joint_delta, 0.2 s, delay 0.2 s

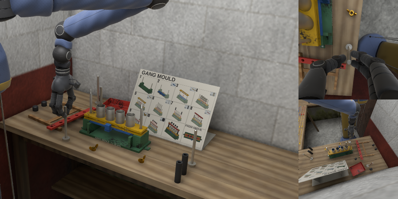R joints 93 24 -124 131 -63 -19 4, 476 -80 141, 1 0 -100, -99 -12 -1, 12, tips 0 -17 176, 15 16 178, -15 18 178. Torso joints 885. Base. Camera -565 -1238 860, 76 52 -39, 58 -81 6

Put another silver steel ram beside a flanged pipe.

R500500500500500500500491t500501500i500498499m500494500 B500500500
